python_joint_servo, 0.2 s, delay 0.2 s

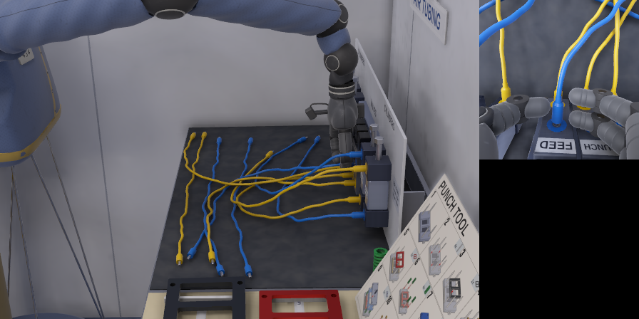R joints 109 24 -123 78 -67 19 53, 936 -198 102, 5 0 -100, -1 100 0, 22, tips 0 -22 159, 15 21 160, -15 24 161. Torso joints 649. Base. Camera 773 -1792 821, -5 91 -40, 100 4 -3
arm.servo_j([1.903, 0.423, -2.143, 1.362, -1.176, 0.331, 0.926])
arm.gripper.move(0.022)
arm.move_thumb(0.000, -0.022, 0.159)
arm.move_index(0.015, 0.021, 0.160)
arm.move_middle(-0.015, 0.024, 0.161)
torso.move(0.649)
base.move(0.000, 0.000, 0.000)

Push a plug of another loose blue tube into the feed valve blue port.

arm.servo_j([1.905, 0.439, -2.134, 1.402, -1.181, 0.314, 0.951])
arm.gripper.move(0.021)
arm.move_middle(-0.015, 0.021, 0.160)
